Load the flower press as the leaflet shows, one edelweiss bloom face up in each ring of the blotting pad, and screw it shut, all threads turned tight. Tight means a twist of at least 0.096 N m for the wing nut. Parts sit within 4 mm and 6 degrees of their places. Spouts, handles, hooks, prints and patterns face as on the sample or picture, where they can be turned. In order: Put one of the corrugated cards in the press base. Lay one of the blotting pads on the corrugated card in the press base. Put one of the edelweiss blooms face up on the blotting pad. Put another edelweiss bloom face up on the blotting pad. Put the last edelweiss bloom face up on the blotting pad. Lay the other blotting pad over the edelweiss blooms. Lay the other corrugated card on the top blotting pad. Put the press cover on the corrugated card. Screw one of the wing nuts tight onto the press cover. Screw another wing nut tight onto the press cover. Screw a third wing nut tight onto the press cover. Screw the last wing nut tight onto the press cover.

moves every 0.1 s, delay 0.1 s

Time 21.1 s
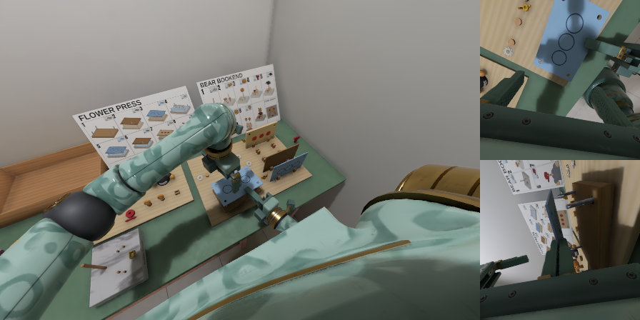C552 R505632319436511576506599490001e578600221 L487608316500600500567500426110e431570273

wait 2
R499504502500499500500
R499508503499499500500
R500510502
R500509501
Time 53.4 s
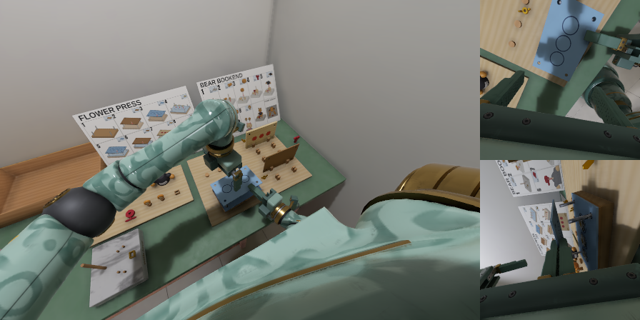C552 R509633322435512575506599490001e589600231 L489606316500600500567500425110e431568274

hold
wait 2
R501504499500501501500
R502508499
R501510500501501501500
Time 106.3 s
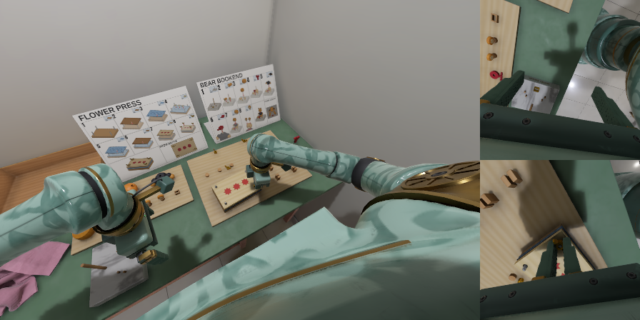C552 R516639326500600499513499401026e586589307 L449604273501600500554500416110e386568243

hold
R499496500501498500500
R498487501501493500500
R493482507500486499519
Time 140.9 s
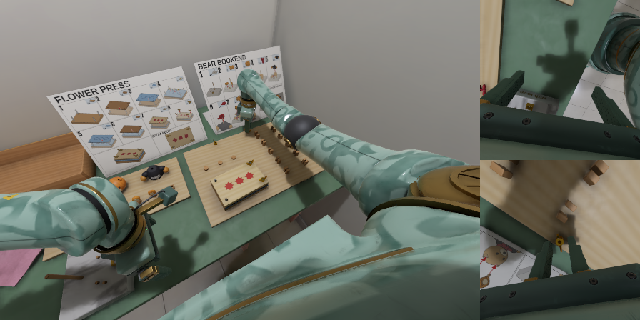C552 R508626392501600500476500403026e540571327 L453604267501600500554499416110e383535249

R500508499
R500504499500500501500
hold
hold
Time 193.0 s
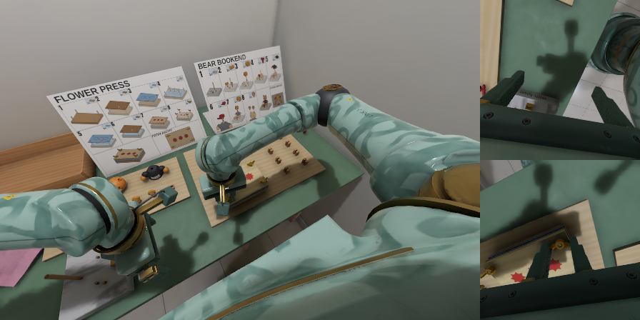C552 R489616300499600499401499485031e553554334 L453603267501600500554499416110e383535249

R500500500501519499500
hold
R501500500500501499500
hold
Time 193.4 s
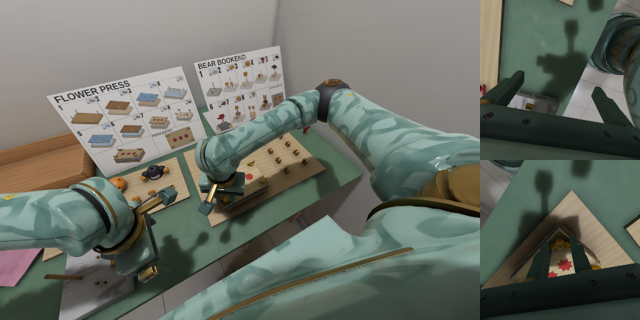C552 R489616300499600500400499510031e553552334 L453603267501600500554499416110e383535249

R501500500500500499511
R500500500500499499500
R500500500500496499500
R500499500501489500500
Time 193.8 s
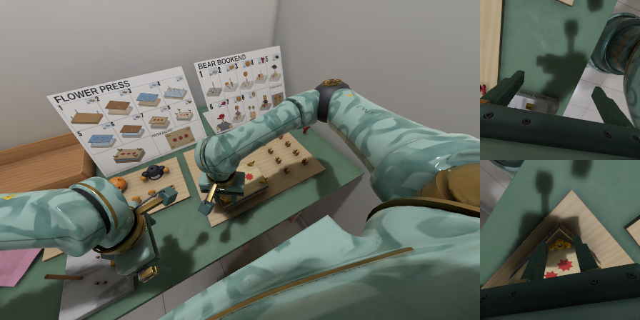C552 R489616300500600500400500507042e552552334 L453603267501600500554499416110e383535249

R500499499500481500500e500506498
R501500499500470499500
R501500500500459500500
R500500500500451500500
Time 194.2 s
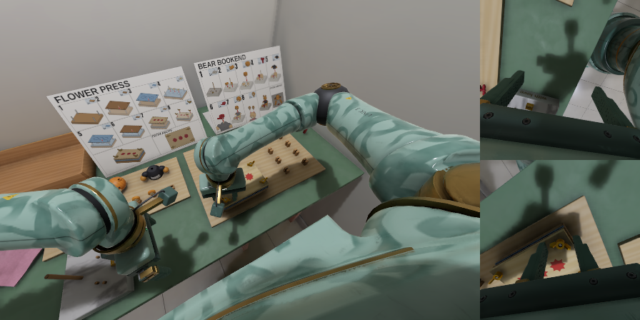C552 R489616300500600500407500464042e553555334 L453604267501600500554499416110e383535249

R500500500500447499500e501510497
R500499500500446499500
R500500499500445500500
R501500499500444500500
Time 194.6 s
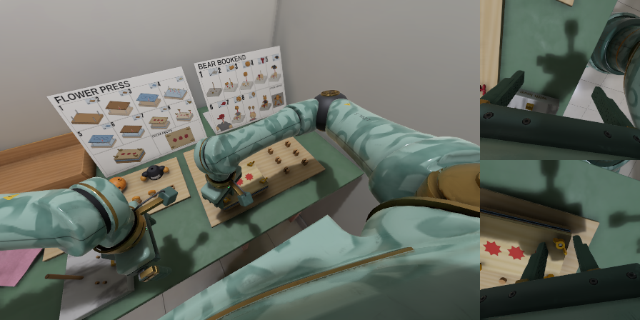C552 R489616300500600500463500407042e554559332 L453604267501600500554499416110e383536249

R501500500500445499500e501511497
R500500500500445499500
R500500499500445500500
R500499500500445500500e502511496
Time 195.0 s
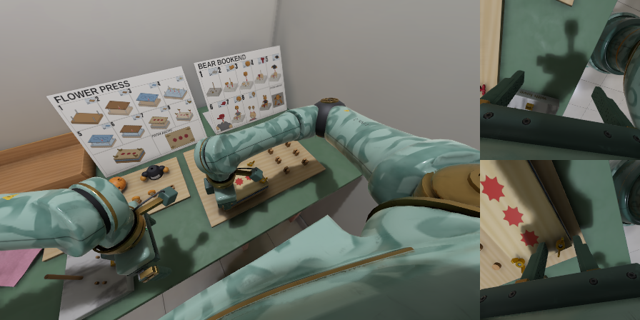C552 R489616300500600500544500410042e555563331 L453604267501600500554499416110e383535249

R500499500500445500500
R500500499500445499500
R500500499501445499500e500511495
R500500500500445500500
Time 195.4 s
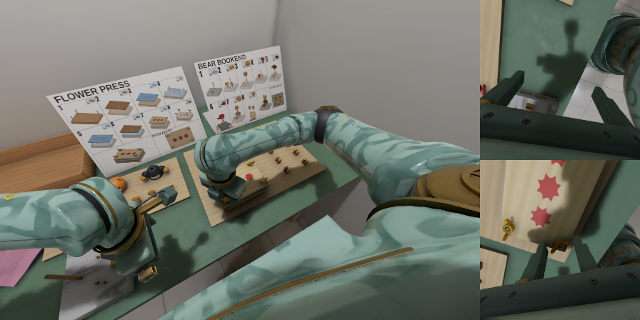C552 R489616300500600500596500473042e555568329 L453604267501600500554499416110e383535249

R501500500500445500500
R501500500500445500500e501512495
R500500499500445500500
R500500499500445499500
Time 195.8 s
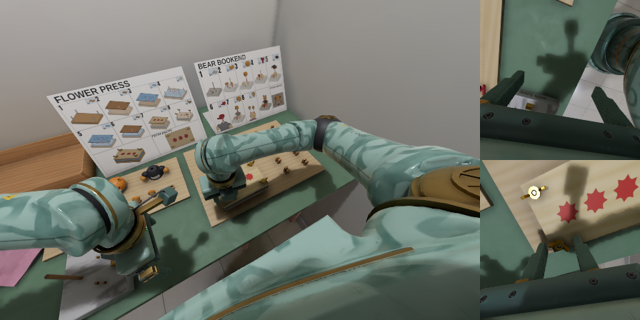C552 R489616300500600500585500553042e556573327 L453603267501600500554499416110e383535249

R500499499500445499500e499512493
R500500500500445500500
R500500500500447500500
R500500500500457500500
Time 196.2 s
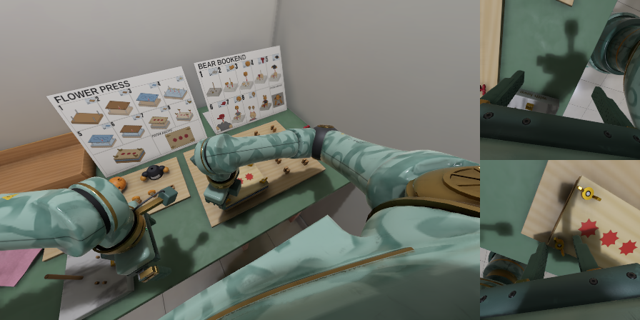C552 R489616300500600500518500598042e555578324 L453603267501600500554499416110e383535249

R500500499500469500500e500509494
R500500499500483500500
R500499499500494500468
R501499500500500500500
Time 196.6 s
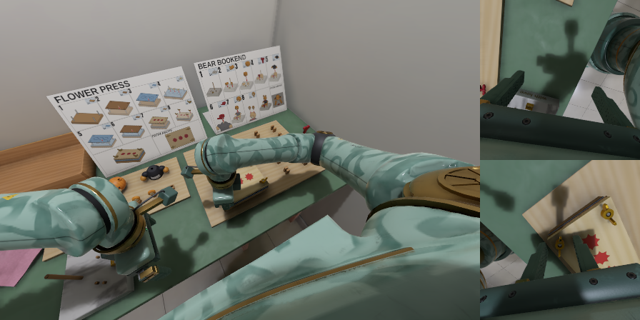C552 R489616300500600500488500599024e555580322 L453604267501600500554499416110e383535249

R501500500500504500500
R501500500500511500500
R500500500500520500500
R500500500500532500497
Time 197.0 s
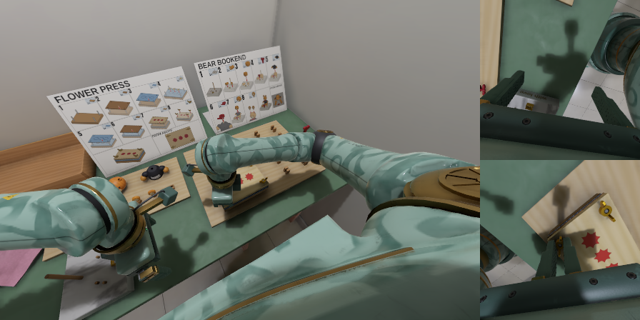C552 R489616300500600500505500600012e555579323 L453604267501600500554499416110e383535249

R500500500501542500494e500491506
R500500500501550500494
R500500500500553500494e501490506
R500500500500555501500
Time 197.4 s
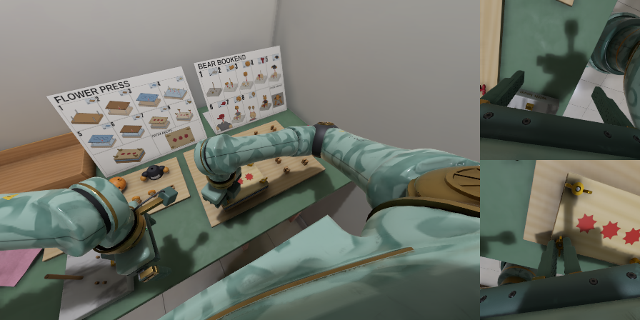C552 R489616300500600500569500572012e555574326 L453604267501600500554499416110e383535249

R500500500501556501500
R501500501501555500500e499489506
R501500501500555500500
R500500501501556501500
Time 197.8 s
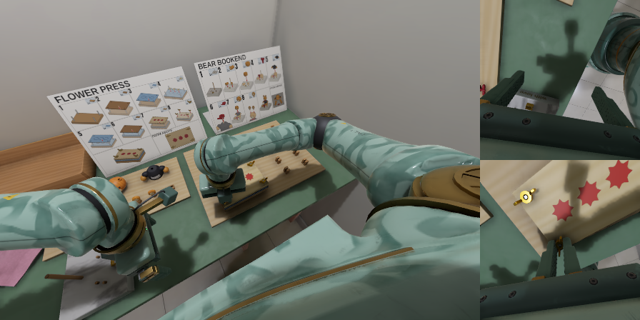C552 R489616300500600500600500497012e555569329 L453604267501600500554499416110e383535249

R500500501501555501500e499490504
R500500500501555501500
R501500500501555501500
R501500500501555501500e500492503
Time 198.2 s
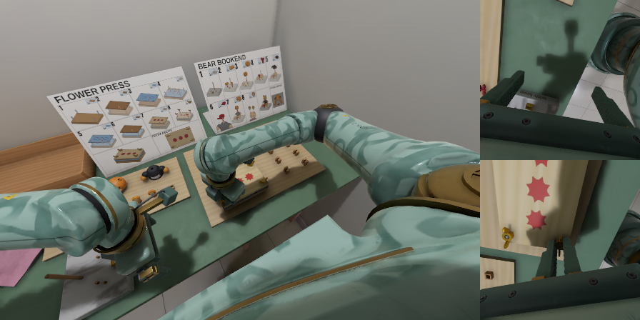C552 R489616300500600500565500424012e555564331 L453604267501600500554499416110e383535249

R501500501501555500500
R501500501501555501500
R501500500501555501500
R501500500501555500500e498492503
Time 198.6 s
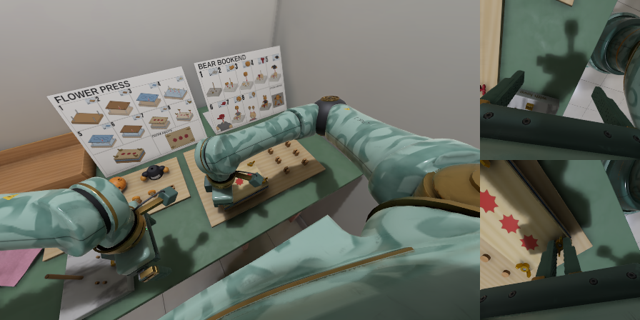C552 R489616300500600500487500401012e554560332 L453604267501600500554499416110e383535249

R501500500501555500500
R501500500501555500500
R500500500500556500500e498492502
R500500500500555500500
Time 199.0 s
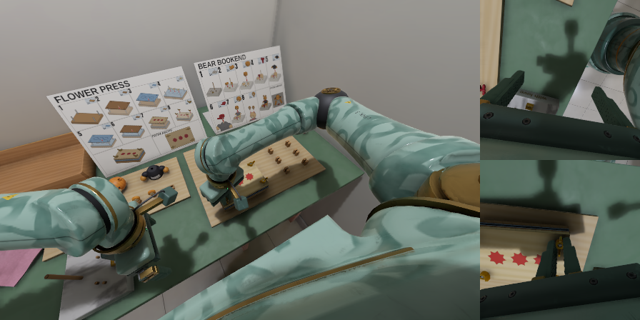C552 R489616300500600500417500444012e553556333 L453604267501600500554499416110e383535249

R500500500501553500500
R500500500501544500500
R500500500500532500500
R500500500500517500500e500501500
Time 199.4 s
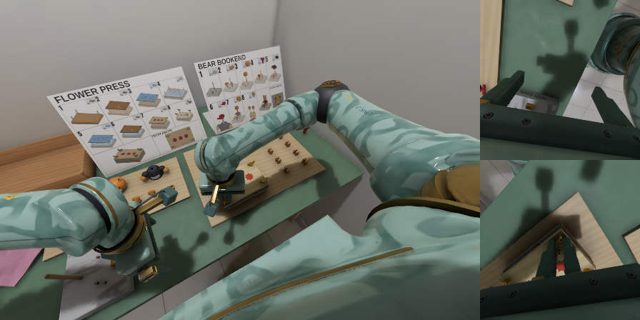C552 R489617300500600500400500506012e552553334 L453604267501600500554499416110e383535249

R500500500501506500500
hold
R500500500500500500500
R500500500500500500530
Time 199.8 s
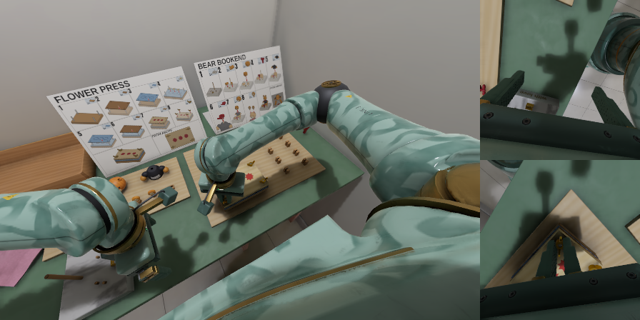C552 R489616300500600500401500511012e553553334 L453604267501600500554499416110e383535249

R500500500500499500500
R500500499500496500500
R500499499500490500500
R500499499501481500500
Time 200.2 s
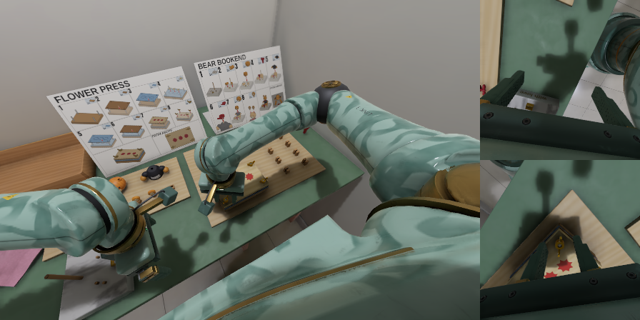C552 R489617300500600500400500504042e553553334 L453604267501600500554499416110e383535249

R500500500500465500500
R500500500500452500500
R501499500500446500500e503510497
R501500499500445499500
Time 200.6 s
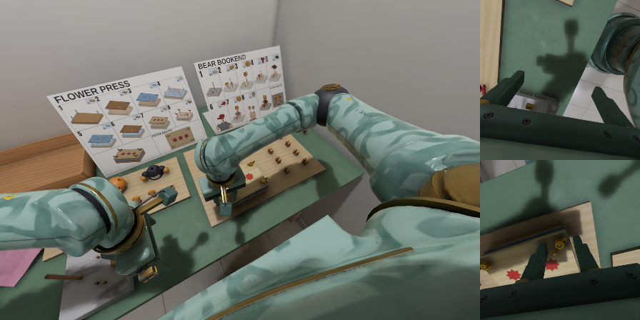C552 R489616300500600500419500442042e554556333 L453604267501600500554499416110e383535249

R500500500500446499500
R500500500500446499500e501510497
R500500500500445500500
R500500499500445500500
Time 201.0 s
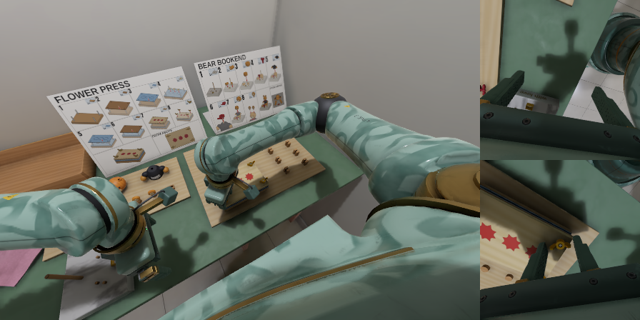C552 R489617300500600500488500401042e554561332 L453604267501600500554499416110e383535249

R501500499500445499500e501510497
R500499500500445499500
R500500500500445500500
R500500500500445500500e502511496
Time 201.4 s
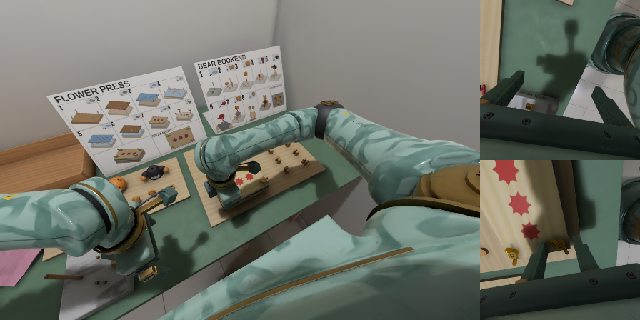C552 R489616300500600500565500424042e555564331 L453604267501600500554499416110e383535249

R501500499500445500500
R500499499500444499500
R500499500501445499500e500511495
R500500500500445500500
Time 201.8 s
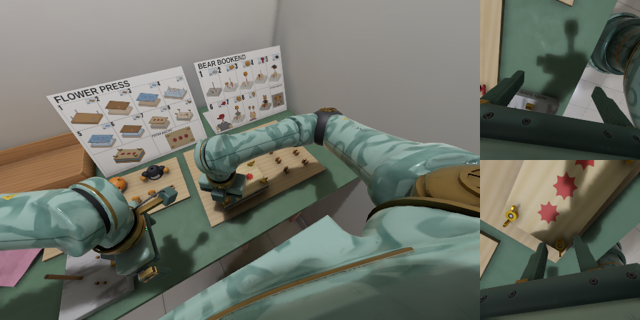C552 R489616300500600500600500498042e555569329 L453603267501600500554499416110e383535249

R500500499500445500500
R500500499500445500500e501512494
R500500499500445499500
R501500500500445499500
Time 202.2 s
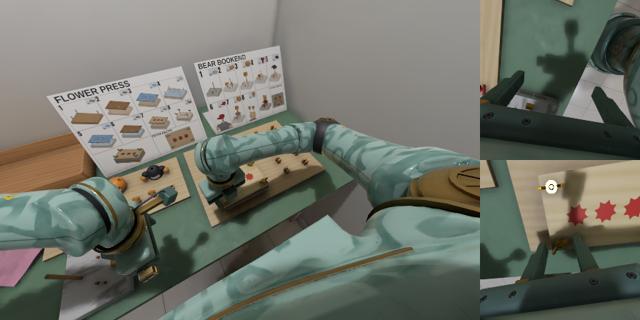C552 R489617300500600500568500573042e555574326 L453604267501600500554499416110e383535249

R501500500500445500500e501513492
R500500500500445500500
R500500500500445500500e499514491
R500500499500445499500
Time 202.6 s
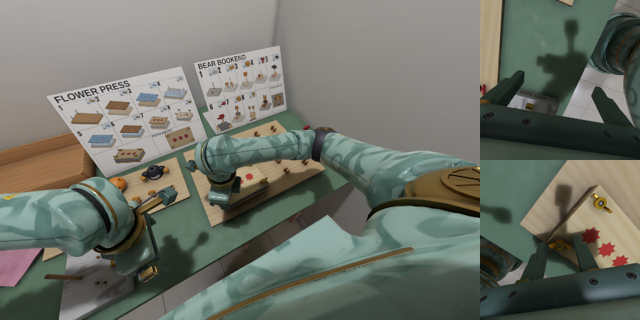C552 R489617300500600500492500600042e555580323 L453604267501600500554499416110e383535249

R500500499500447499500e499505497
R500499500500454500500
R501499500500472500500
hold
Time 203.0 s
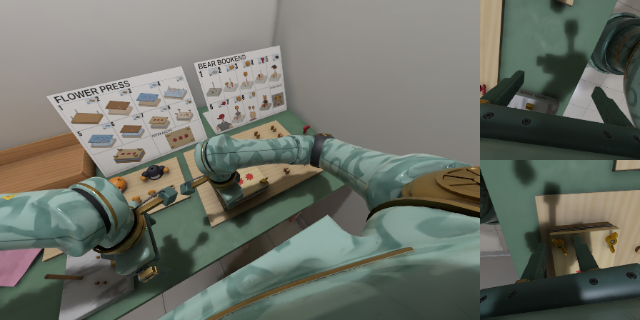C552 R489616300500600500434500575042e555582321 L453603267501600500554499416110e383535249

R500500500
hold
R500500500500500500468
hold
hold
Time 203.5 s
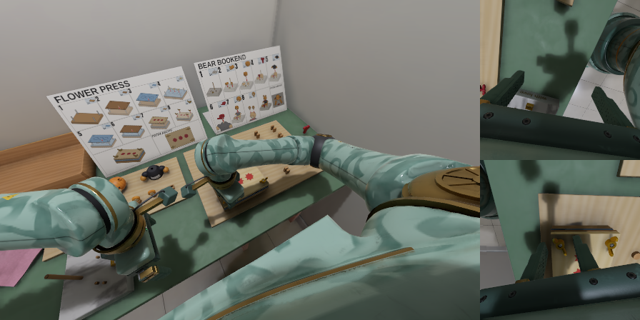C552 R489617300500600500433500574021e555582321 L453604267501600500554499416110e383535249

hold
R500499499500502500494
R500500499500508500494
R500501499500516500494
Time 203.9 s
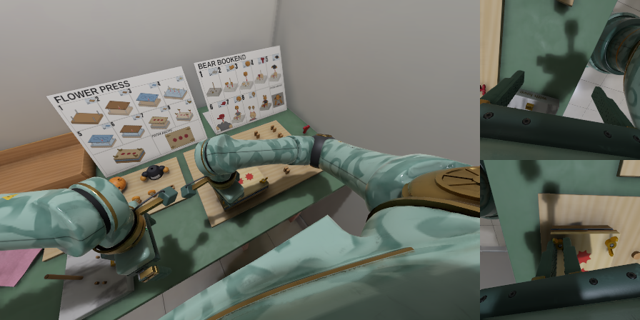C552 R489617300500600500435500576012e555581321 L453604267501600500554499416110e383535249

R500501499500525500500
R500501500500533500500
R500501500500541501500e501494504
R500501500500546501500
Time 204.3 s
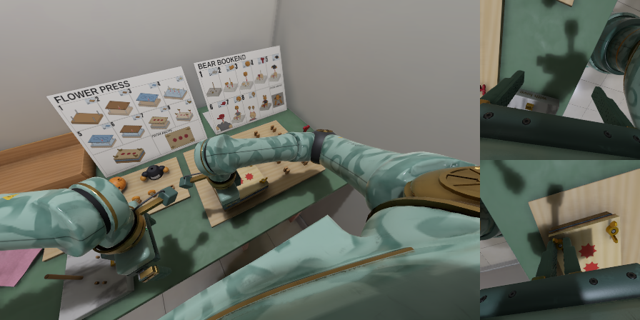C552 R489617300500600500471500596012e555578324 L453604267501600500554499416110e383535249

R500501500501548501500
R500502500501549501500e501492504
R500502500500549501500
R500502500501549501500
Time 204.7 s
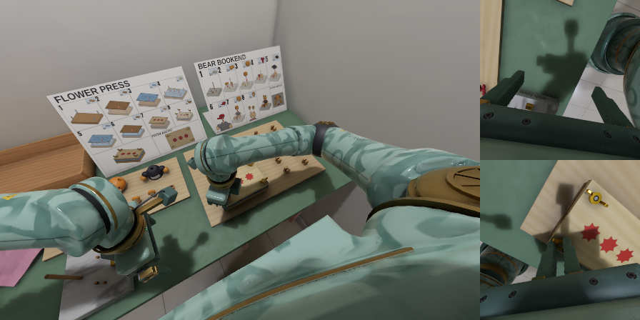C552 R489617300500600500542500591012e555574326 L453604267501600500554500416110e383535249

R500502500501549501500e500493504
R500502500501549501500
R500502500501549500500
R500502500501548500500e500493503
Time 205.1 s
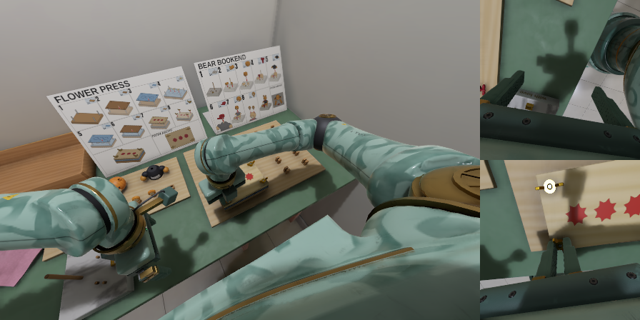C552 R489617300500600500592500539012e555569329 L453603267501600500554499416110e383535249

R500502501501549501500
R500502501501549501500
R500502501501549500500
R501502501501549500500e498494503
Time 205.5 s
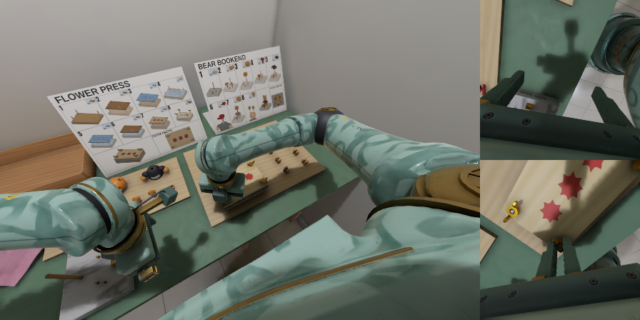C552 R488617300500600499595500468012e555565330 L453604267501600500554500416110e383536249

R501502501502548500500
R501502501501547500500
R501502500501542500500
R501502500501534500500e498497500
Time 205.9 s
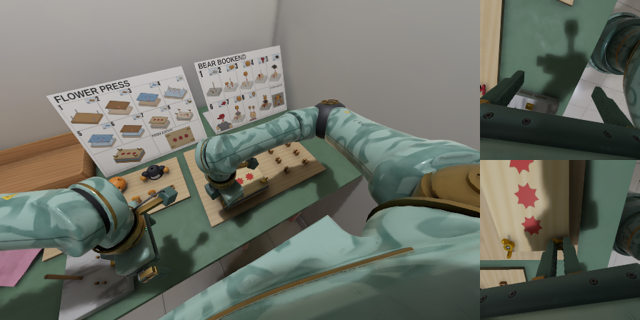C552 R489617300499600499551500414012e555562332 L453603267501600500554499416110e383535249

R501502500501526500500
R501502500501521499500
R501502500501516499500
R501502500501512500500
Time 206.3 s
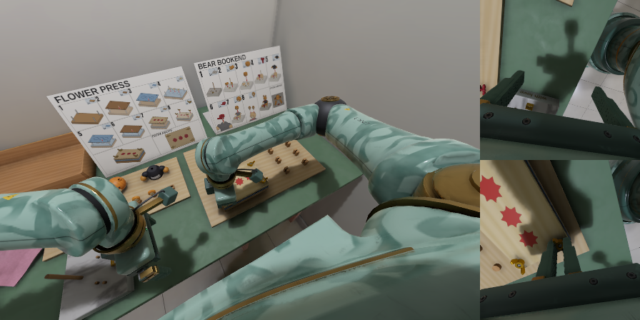C552 R489617300500600499517499401012e554561332 L453604267501600500554499416110e383535249

R501502500501508500500
R501502500501504499500
R500502500501503499500
hold
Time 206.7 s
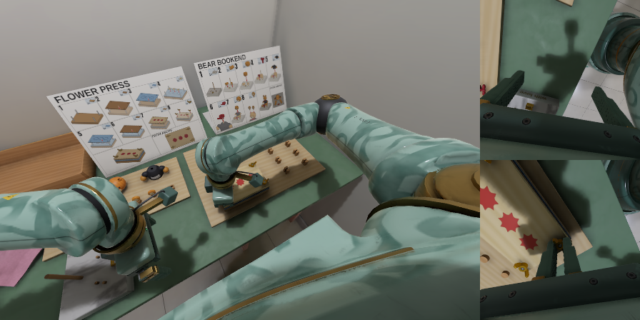C552 R489617300500600499508499400012e554560332 L453604267501600500554499416110e383535249

R500502500501502500500
R500502501501502500500
R500500500500500500500
hold
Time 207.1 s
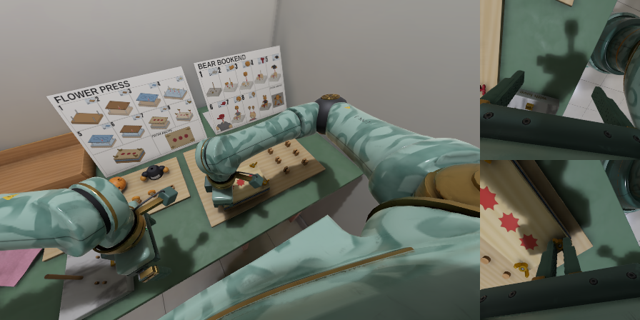C552 R489617300499600499506499400012e555560332 L453604267501600500554499416110e383535249

hold
hold
hold
R500500500500500500514
hold
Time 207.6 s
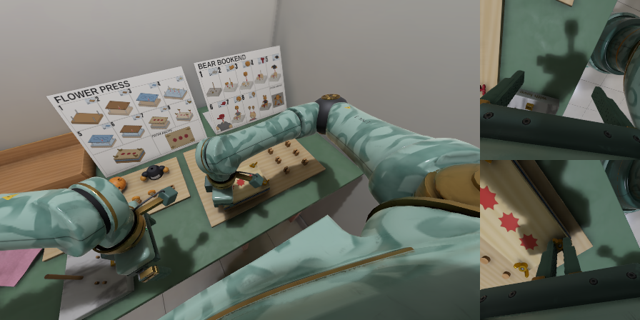C552 R489617300499600499506499400013e555560332 L453604267501600500554499416110e383535249

hold
hold
R500499499
R500491499
R500480499
